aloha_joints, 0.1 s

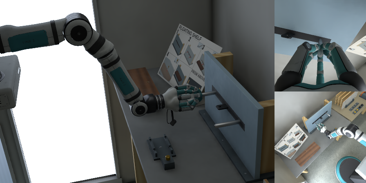R joints -3 80 77 3 -67 -51, 863 32 170, 100 0 -1, 0 76 65, 10, tips 0 -13 146, 12 -4 146, 8 10 146, -8 10 146, -12 -4 146. Torso joints 899. Base. Camera 401 -1421 1002, 13 88 -46, 98 -19 -9
[-0.056, 1.393, 1.343, 0.060, -1.164, -0.888, 0.06, 0.000, -0.013, 0.146, 0.012, -0.004, 0.146, 0.008, 0.010, 0.146, -0.008, 0.010, 0.146, -0.012, -0.004, 0.146, 0.899, 0.000, 0.000, 0.000]

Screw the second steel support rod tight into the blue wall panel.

[-0.056, 1.391, 1.350, 0.058, -1.168, -0.440, 0.00, 0.000, 0.004, 0.135, -0.010, 0.004, 0.130, -0.007, -0.008, 0.130, 0.006, -0.009, 0.130, 0.011, 0.002, 0.130, 0.899, 0.000, 0.000, 0.000]
